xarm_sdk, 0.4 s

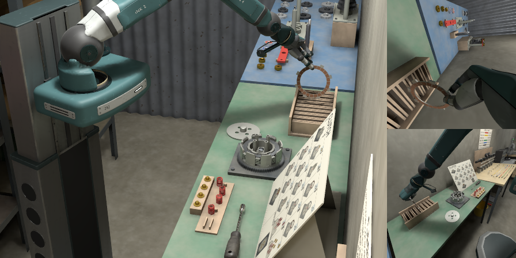R 432 665 185, 65 14 -74, -27 96 -5, 0, tips 15 40 124, 17 53 125, 7 44 66. Base. Camera 1182 -1097 1041, -50 71 -50, 83 56 -2
arm.set_servo_cartesian([431.7, 664.7, 184.6, -176.0, 41.8, -161.9])
arm.set_gripper_position(0)
arm.move_thumb(15.0, 40.4, 123.8)
arm.move_index(16.9, 53.3, 125.1)
arm.move_middle(6.7, 43.7, 65.6)
base.move(0.0, 0.0, 0.0)

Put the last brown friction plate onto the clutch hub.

arm.set_servo_cartesian([373.7, 639.8, 229.8, -174.4, 42.2, -156.7])
arm.set_gripper_position(4)
arm.move_thumb(16.1, 50.0, 120.4)
arm.move_index(18.2, 44.8, 121.8)
arm.move_middle(6.7, 44.8, 62.4)
